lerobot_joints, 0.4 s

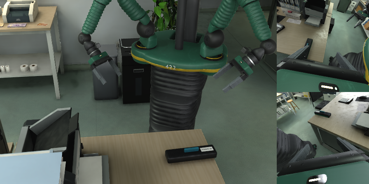R joints 49 30 3 121 46 64 27, 376 -280 218, 25 70 -67, 95 -31 3, 110. L joints 48 15 0 121 48 73 44, 392 290 316, 35 -66 -66, -88 -48 1, 110. Torso joints 647. Base. Camera 1739 366 1086, -79 -29 -54, -34 94 1
{"right_j1.pos": 49.2, "right_j2.pos": 29.9, "right_j3.pos": 2.6, "right_j4.pos": 121.4, "right_j5.pos": 45.8, "right_j6.pos": 64.1, "right_j7.pos": 26.9, "right_grip.pos": 100, "left_j1.pos": 47.9, "left_j2.pos": 14.9, "left_j3.pos": 0.0, "left_j4.pos": 120.9, "left_j5.pos": 47.6, "left_j6.pos": 72.6, "left_j7.pos": 44.4, "left_grip.pos": 100, "t1.pos": 646.9, "forward.pos": 0.0, "left.pos": 0.0, "turn_left.pos": 0.0}

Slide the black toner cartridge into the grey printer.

{"right_j1.pos": 49.1, "right_j2.pos": 29.8, "right_j3.pos": 2.7, "right_j4.pos": 121.6, "right_j5.pos": 45.9, "right_j6.pos": 63.9, "right_j7.pos": 27.0, "right_grip.pos": 100, "left_j1.pos": 47.9, "left_j2.pos": 15.1, "left_j3.pos": -0.1, "left_j4.pos": 120.6, "left_j5.pos": 47.5, "left_j6.pos": 72.7, "left_j7.pos": 44.4, "left_grip.pos": 100, "t1.pos": 646.9, "forward.pos": 55.1, "left.pos": -113.5, "turn_left.pos": 0.4}
